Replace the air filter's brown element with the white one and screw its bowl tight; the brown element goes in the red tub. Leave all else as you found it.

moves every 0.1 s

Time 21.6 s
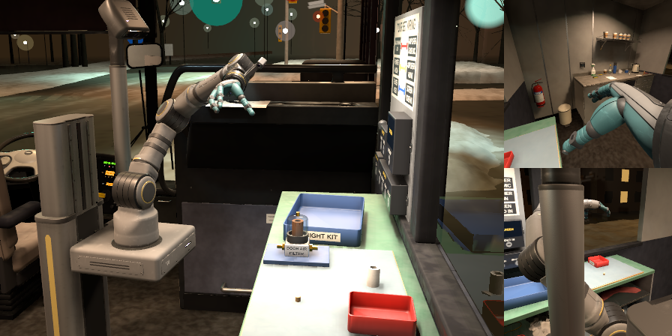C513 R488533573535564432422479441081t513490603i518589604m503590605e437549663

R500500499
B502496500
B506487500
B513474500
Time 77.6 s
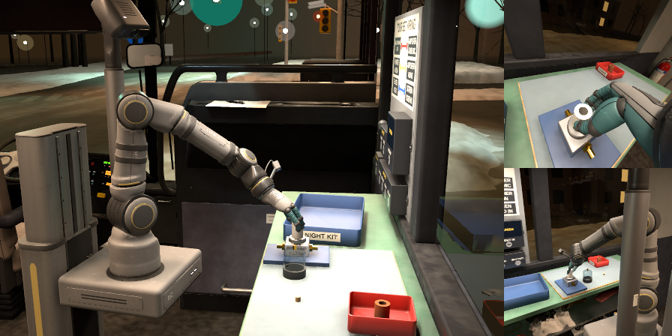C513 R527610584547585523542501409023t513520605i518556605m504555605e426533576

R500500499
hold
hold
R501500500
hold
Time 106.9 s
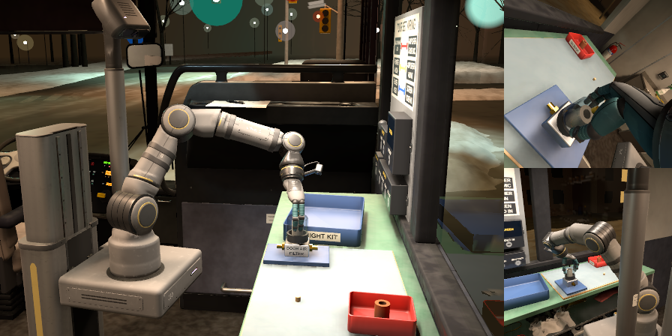C513 R528610584500600500493500400048t513508605i518569605m504569606e449546605

R500500499500515500500t501499500i500501500m500501500
R500500499500497500500t501499500i500502500m500502500
R500500499500476500500t501498500i500502500m500502500
R500499498500459500500t501496500i500504500m500504500
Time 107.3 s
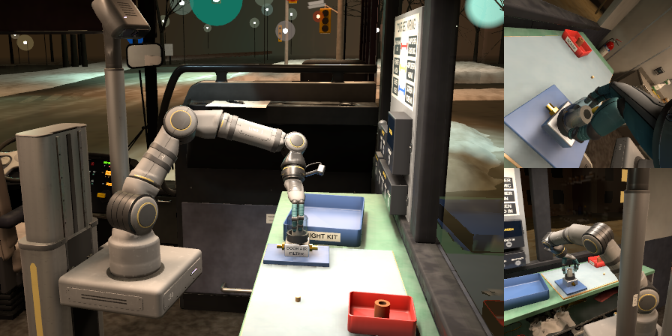C513 R528610584500600499493500400052t514506605i518571605m504571606e450547606

R500499499500444500500
R500499499500435501500t499499500m500504500
R500500500500430501500
R499500500500429500500i499501500
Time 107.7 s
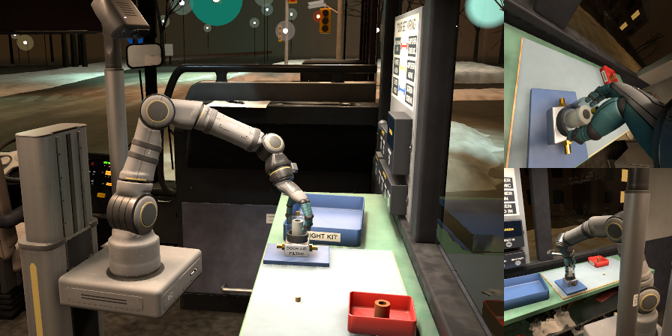C513 R528610584499600499567500426059t514504605i518575605m504575606e437537592

R499500501501435500500
R499500500501443500500t499500500
R500500500501449500500
R500499499501454500500
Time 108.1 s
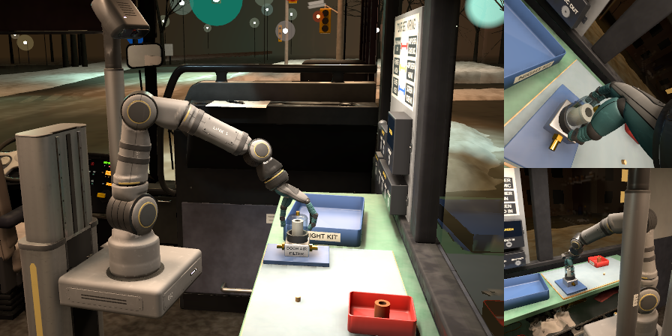C513 R527610585499600500599501485059t513504605i518575605m504575606e430534577

R500499497501458499500
R500499497500461499500
R501499498500460499500
R501498499500455500500
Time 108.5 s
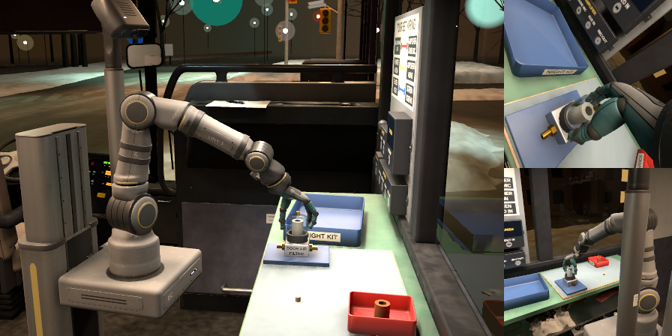C513 R527610584499600499595501531059t513504605i517575605m504575606e430534577

R502498500501450499500
R502498500501443499500
R502499500501436499500e555521523
R501499500501433500500
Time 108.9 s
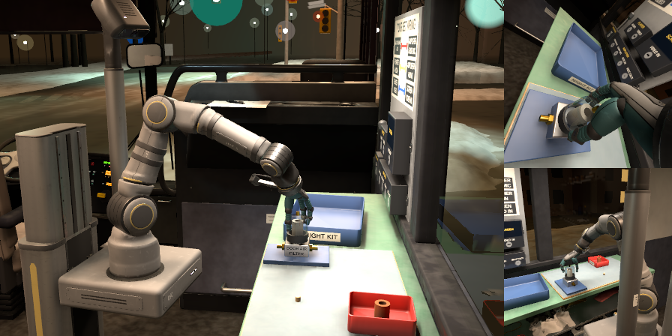C513 R528609584500600498564501577059t513504605i517576605m504575606e443537585

R500500499501434501500
R499501499502445501500t500503500i500494500m500495500
R499501498501460501500t500509500i500489500m500489500
R499501499t500510500i500489500m500489500
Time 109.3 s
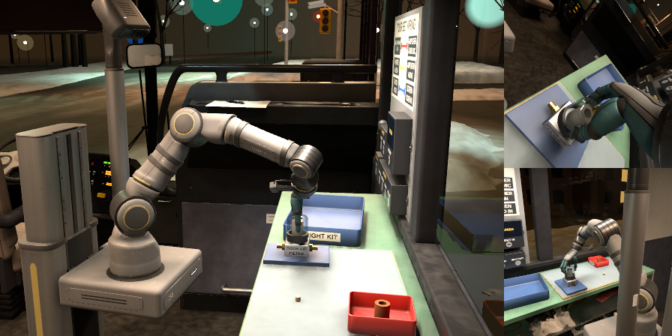C513 R528609584501600500498500600050t513508605i517570605m504570606e459546586

R499500499500497501500t500501500i500499500m500500499
R499500498500517500500t500504500i500496500m500499499e489493504
R499500498500536500500t500512499i500492500m500496499
R499500499500552500500t501517498i500487499m500493499
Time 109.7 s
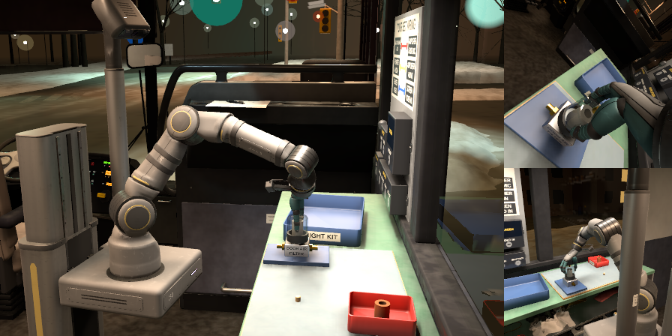C513 R528610584500600500519500598048t512509605i518570606m504570605e457545587

R500500499500563500500
R500500499500566500500t502518497i499485498m500491498
R499500498500563500500
R499500498500559500500
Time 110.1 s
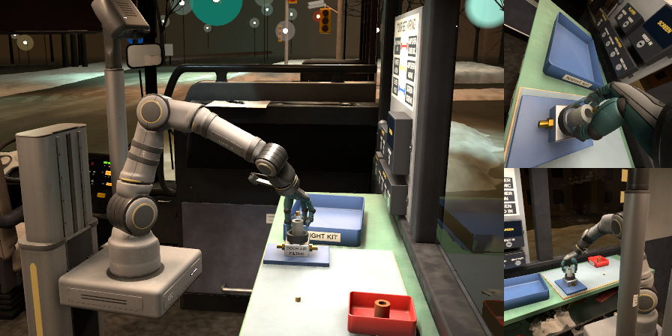C513 R528610584499600499581501559047t512510605i518570606m503570605e439536584

R499500498500552500500
R500500498500545499500
R500500499500540499500
R500500499500539499500
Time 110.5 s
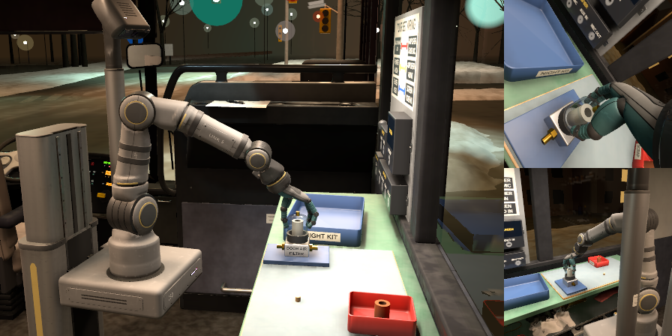C513 R528610584499600500599501515047t513511605i518570605m503570605e430534576

R501500499499542500500
R501499498499545500500
R501499498499550500500
R501499498499558499500e517505539
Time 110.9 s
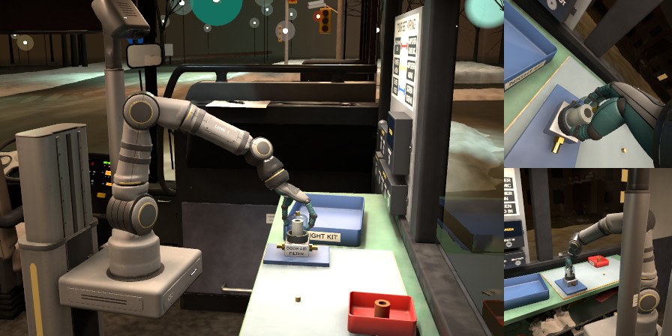C513 R528610584499600501594501466047t513510605i518570605m503570605e430534578

R501499497498565500500
R500499498498570500500
R500499498499570500500
R500499498499567500500
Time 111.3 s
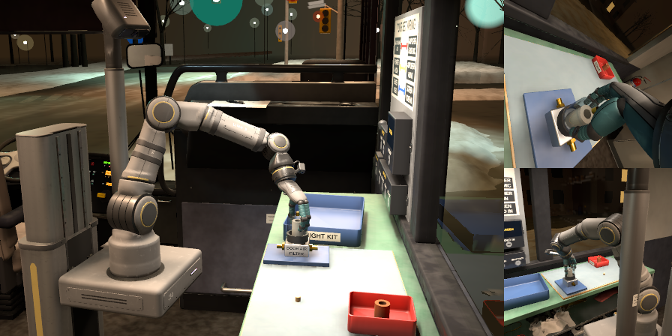C513 R528610584500600500542500409047t514508604i518568605m503568605e440539597

R500500498500559500500t500513499i499492499m500496500
R499500499500544500500t500503500i500498500m500499500
R499500499500528500500t501500500i500501500m500501500
R500499499500514500500t501499500i500502500m500502500
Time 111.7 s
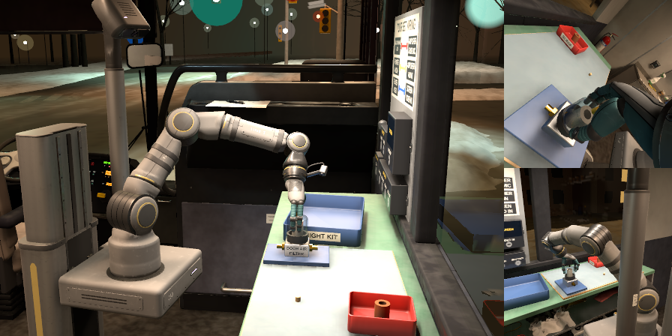C513 R528610584500600500484500401050t513506604i518569606m503569605e452549607

Rt501499500i500502500m500502500
Rt500498500i500503500m500503500
R500500499t500496500i500505500m500505500
Rt499497500
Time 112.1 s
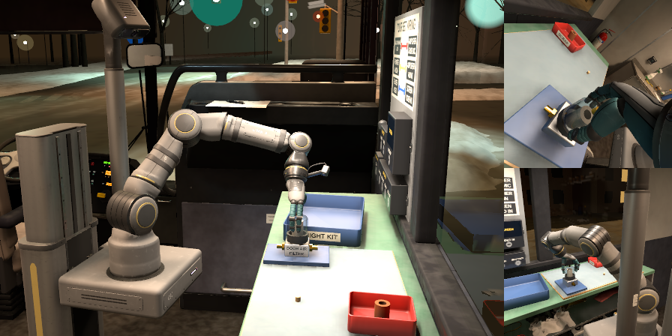C513 R528610584500600500481500402056t514504605i518573606m503572605e453550607

Rt499499500
R500500499500496500500
R500499499500490500500
R500499499500475500500
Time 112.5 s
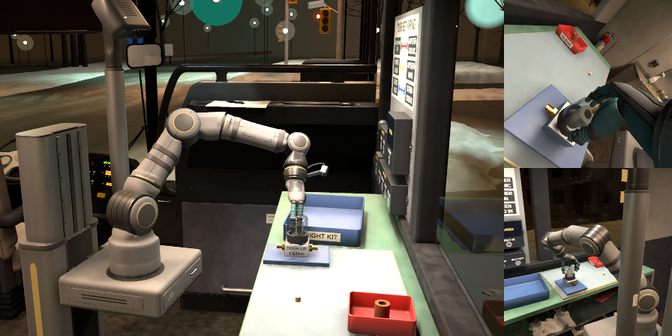C513 R528610584500600500487500401059t513503604i518575606m503575605e452549607

R499499499500460500500
R499499499500445500500
R499500499500436500500
R500500500500431500500
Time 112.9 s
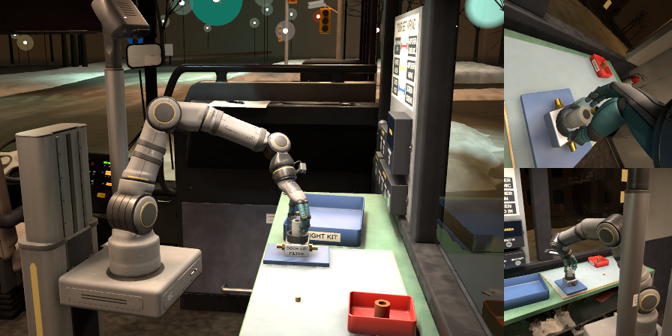C513 R528610584500600500548500412059t513503605i518575606m503575605e440540598

R500501500500429500500
R499500501500434500500
R499500500500442500500
R499499500501449500500
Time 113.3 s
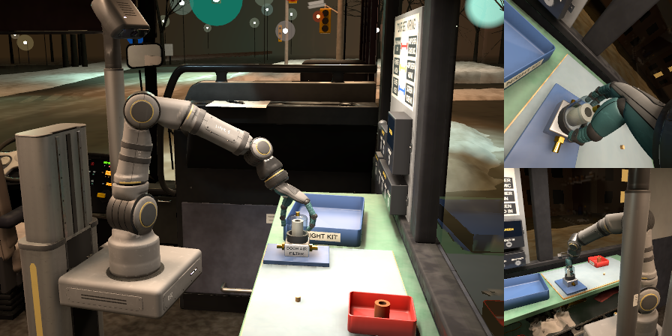C513 R528610584500600500593500462059t513503605i518575606m503575605e431534579

R500499499501454500500
R501499498501458500500
R501499497500460500500
R501499497500460500500
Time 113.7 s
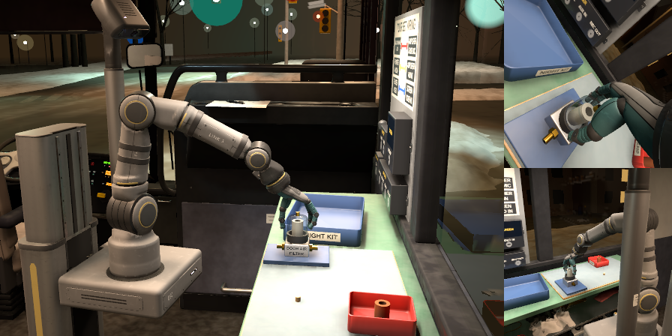C513 R527610584499600500599501513059t513503605i518575606m503575605e430534576

R501498498500456499500
R501498499501450499500
R502498501501444499500i499499500
R502498500501437499500
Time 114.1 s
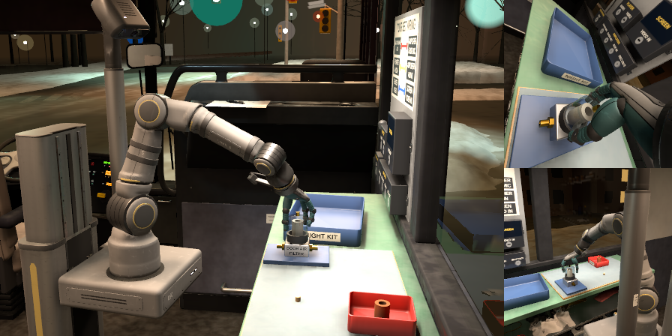C513 R527610584499600498572502569059t513503604i518575605m503575605e438536583

R501499500501433500500e560526516
R500501499502434500500
R499501499502443501500t500505500i500496500m500495500
R499501499501458501500t500511500i500490500m500489500
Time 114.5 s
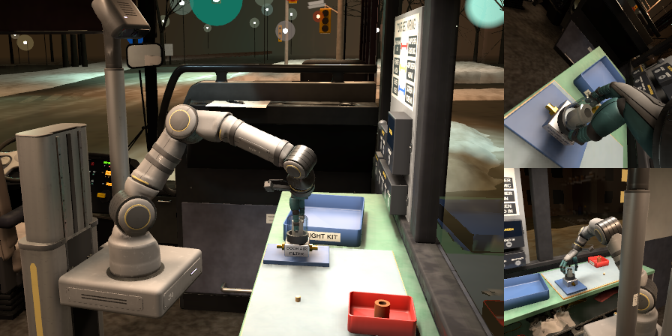C513 R528610584501600500508500600054t513506605i517573605m503572605e457544587

R499501499500474501500t500503500i500499500m500499500
R499500499500487501500t500506500i500497500m500499500
Rt501513499i500492500m501497499
Rt501518498i500488499m501494499
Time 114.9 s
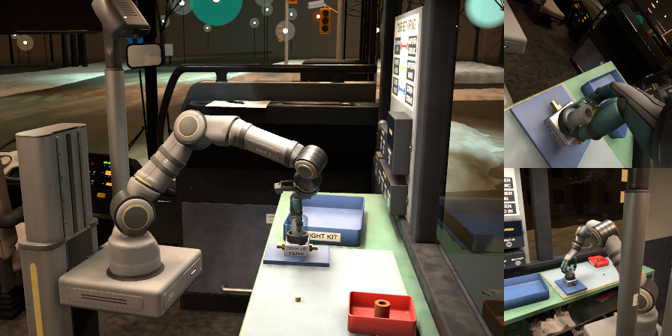C513 R528610584500600500491500600048t513510605i517571606m503571605e462548586

hold
Rt500519497i500486498m500491499
R500500499500501500500t501522496i500484498m500490498
R500500499500505500500t502533491i500477496m500487497
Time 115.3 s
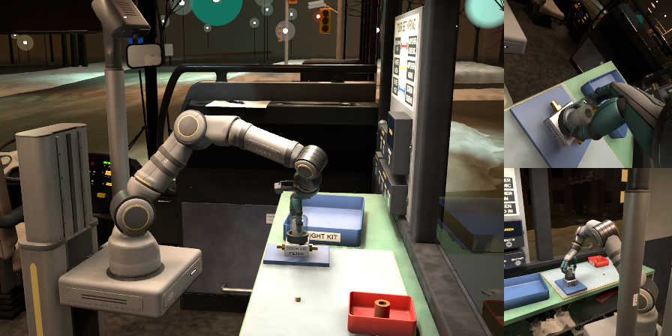C513 R528610584500600500492500600047t513510605i518570605m503570605e462548586

R500500499500513500500t503536489i499476495m500486497
R500500499500531499500t503537489i499475495m500485497e477485505
R500500500500549499500
R500500500500562499500
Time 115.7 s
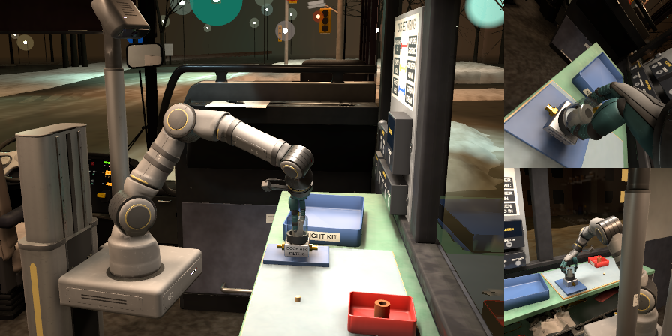C513 R527610584500600499530501595046t513511605i518569605m503570605e455544587

R500500499500567500500t502534490i499476495m501486497
R500500499501563500500t502532491i499478496m501487497
R500500498500558500500t502530492i499480496m501488497
R500500498500552500500t502528493i499481497m500488498
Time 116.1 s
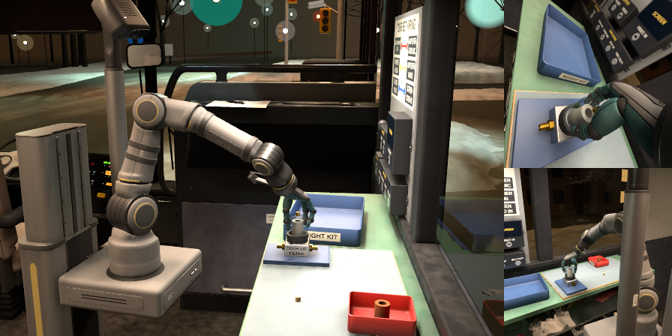C513 R527610584499600499586501551046t512511605i519570605m504571605e437535583

R500500498500547500500t503527494
R501500498500542499500i498479497
R501500498500538499500t503527493i498479496m500486497
R501500498499539499500t502528493i499478496
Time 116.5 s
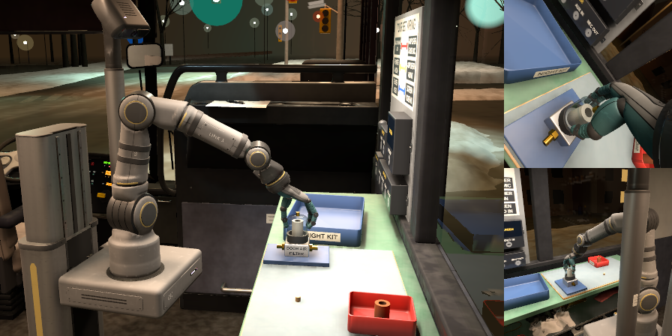C513 R527610584499600501600501505046t514511605i518570605m503570605e429534575

R501500498499543499500t501529492i499477496
R501500498499547499500t501531491m501486497
R501500497499546499500
R501500497498542500500
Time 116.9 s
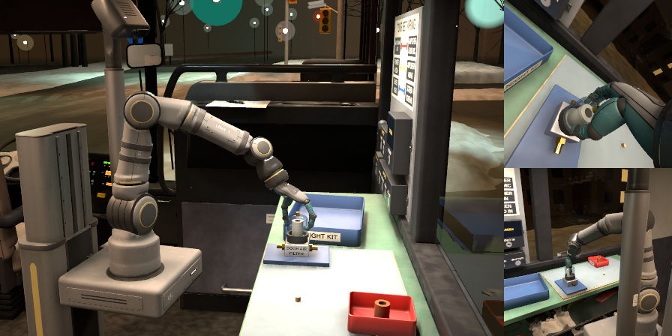C513 R528610585500600501589500455046t514511604i518570605m503570605e431534579

R501500497498536500500e513506531
R501499497499529500500
R500499497499524500500
R500499497500522500500
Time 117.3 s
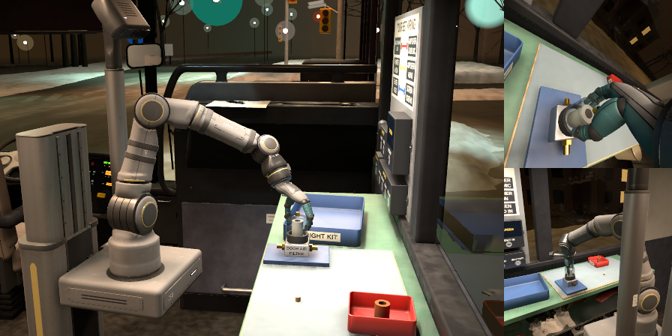C513 R528610585501600500569500428046t511510604i518569605m504570605e434536588

R499500497499522501500t504531492i499480496
R499500496500522501500
R499500496500522501500t506530493m499488498
R499499497500522500500
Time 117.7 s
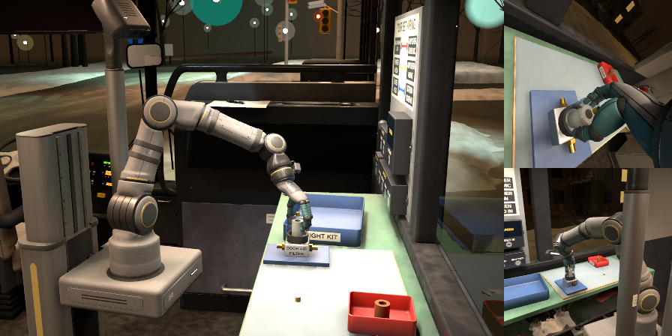C513 R528610585500600500552500415046t509510604i519568605m505570605e438538595

R498499497499519500500t508529494i497482497
R498500497499515500500t509528494i497483497
R498500497500511501500
R498500497500509501500t511528494m500489498
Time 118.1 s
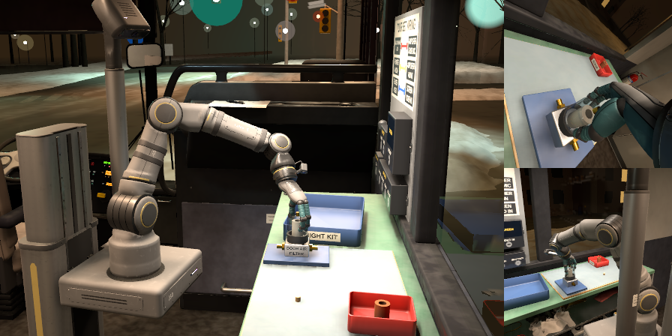C513 R528610584501600500537500407046t508510604i520568605m504570605e441540599

R500499499500499500500
Rt513528494
hold
R500500499500501500500
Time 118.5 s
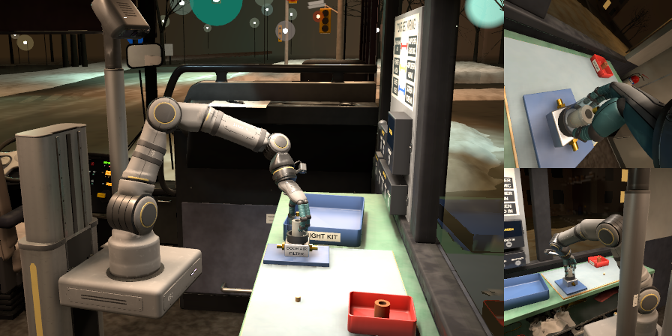C513 R528610584501600500539500408046t509510604i519568605m503570605e441540598

Rt513528494
hold
R499500499500506501500
R499500498500512501500t514528494m500489498
R499500498500518501500
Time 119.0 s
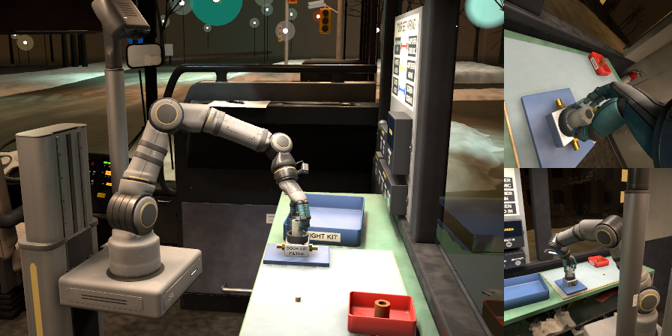C513 R529610584501600500533500405046t510510604i520568605m504570605e442541599

R498500498500521501500
R498500498500519501500t514529493i496483497
R499499499500496500500
hold
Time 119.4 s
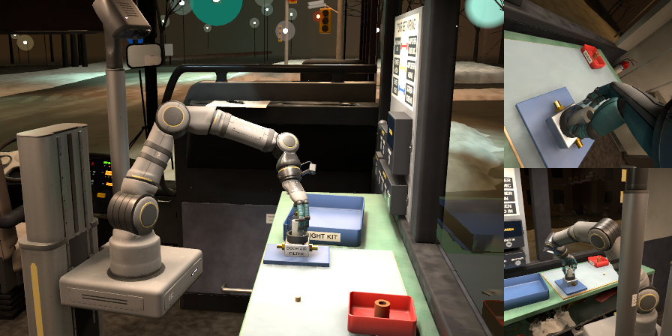C513 R529610585500600500520500402045t516511605i520567605m504570605e445543603

Rt507527493m500488497
hold
Rt502526494
R499499499500500500500
hold
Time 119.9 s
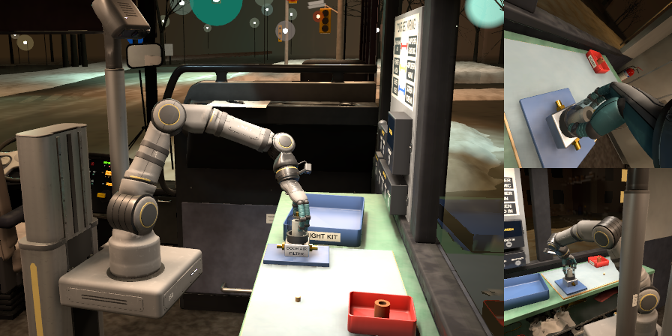C513 R529610585501600500530500405044t519511605i518568605m503569605e443542601

hold
Rt501526494m501489498
R499499499t500520496i498488498m501491498
Rt500507500i499496500m500497500
Rt501500500i500501500m500501500
Rt501499500i500501500m500501500
Rt501499500i500502500m500502500
Rt500498500i500502500m500502500
Rt499494500i499505500m500505500
Rt497494500i499506500
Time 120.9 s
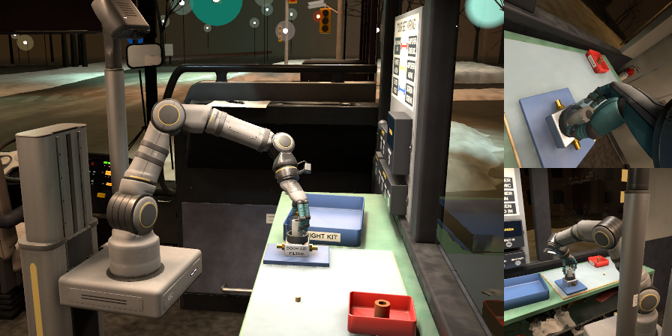C513 R529610585501600500530500404053t518507605i518572605m503574605e443542601

R500500499t496496500i499503500m501502500
Rt496499500m501499500
R500498499t497496500i500503500m501503500
R500487499500501500500t498491500i500509500m500509500
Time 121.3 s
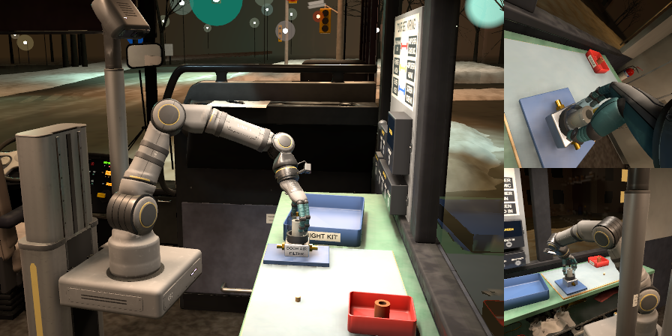C513 R529610585501600500529500404061t514502605i518576605m503576605e443542601

R499474499t499490500i500509500m500510500
R497462498501501498500
R494458498502500496500i500502500
R489459497504498491500
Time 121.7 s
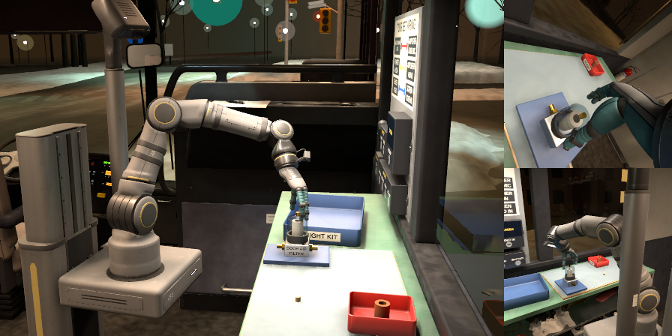C513 R528601584502600500529500404079t513493604i518585605m503585606e440539597

R483464497505496487500
R479472496506495483500
R478479496507494482500
R478484497507494482500
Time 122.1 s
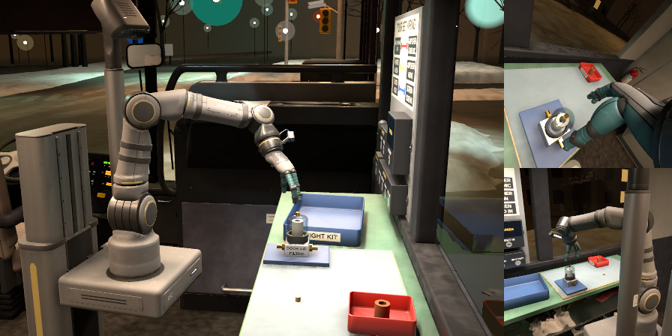C513 R522589584520598508534501406080t513493604i518586605m503586605e429534576

R479485497507494482500
R481485497506495483500
R483487497506496485500
R489491498504497490500
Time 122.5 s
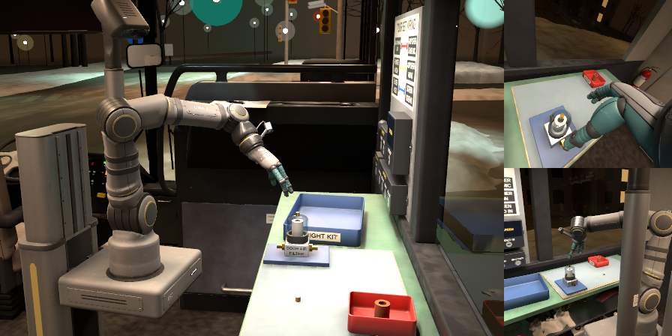C513 R516584583538591517540500408080t513493604i518586605m503586605e421537554

hold
hold
hold
hold
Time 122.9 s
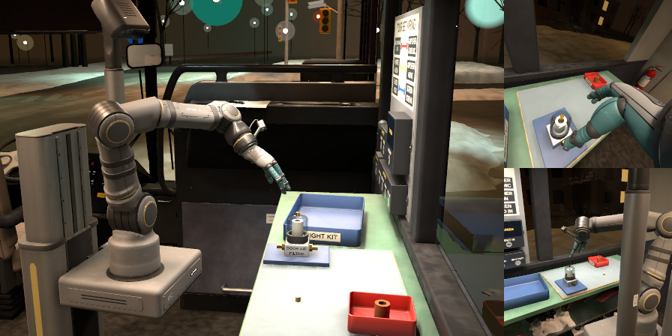C513 R515582583542589519541500409080t513493604i518586605m503586605e418539551

hold
hold
hold
hold
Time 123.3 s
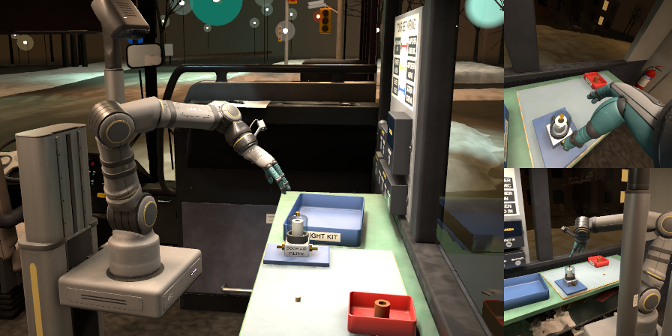C513 R515582583542589519541500409080t513493604i518586605m503586605e419539551

hold
hold
hold
hold
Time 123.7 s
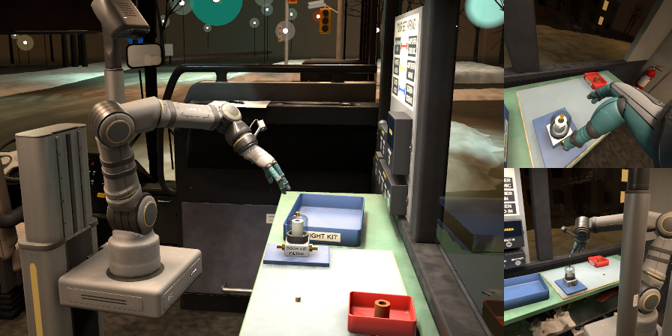C513 R515582583542589519541500409080t513493604i518586605m503586605e419539551

done
